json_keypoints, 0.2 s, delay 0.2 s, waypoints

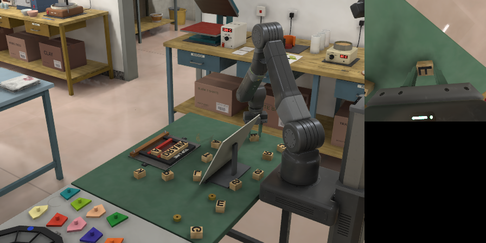R 415 -311 30, 0 0 -100, -77 -64 0, 41. Base. Camera -433 1418 1024, 54 -72 -43, -81 -59 -2
{"arm": {"points": [415.6, -311.1, 149.9, 438.8, -291.1, 29.9, 392.1, -330.0, 29.8]}, "base": [0.0, 0.0, 0.000]}

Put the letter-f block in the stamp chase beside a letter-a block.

{"arm": {"points": [418.7, -306.0, 187.5, 438.1, -289.6, 67.6, 400.2, -322.0, 67.4]}, "base": [0.3, -0.4, 0.000]}
